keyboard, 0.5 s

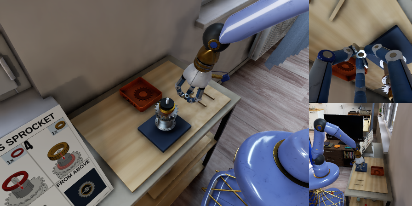R 131 534 513, -16 98 11, -54 1 -84, 14, tips 0 -14 146, 14 9 147, -13 7 146. Camera 635, 2 75 66, 100 -2 0

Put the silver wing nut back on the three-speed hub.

> a18 r63 s17 i11 q39 x14
